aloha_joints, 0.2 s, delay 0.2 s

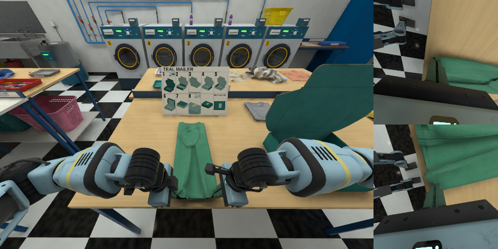R joints 103 46 -96 133 -109 69 -1, 355 -107 38, 5 27 -96, 100 0 5, 3. L joints 88 33 -80 128 -115 85 1, 353 49 37, 5 -26 -97, 100 -1 5, 3. Torso joints 418. Base. Head 0 42. Camera 192 0 512, 74 0 -67, 0 -100 0
[1.531, 0.572, -1.396, 2.241, -2.004, 1.484, 0.012, 0.03, 1.794, 0.796, -1.672, 2.324, -1.911, 1.212, -0.017, 0.03, 0.418, 0.000, 0.000, 0.000, -0.001, 0.734]

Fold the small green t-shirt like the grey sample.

[1.512, 0.577, -1.410, 2.318, -2.036, 1.506, 0.078, 0.00, 1.777, 0.802, -1.677, 2.398, -1.950, 1.242, 0.062, 0.00, 0.418, 0.000, 0.000, 0.000, -0.002, 0.733]
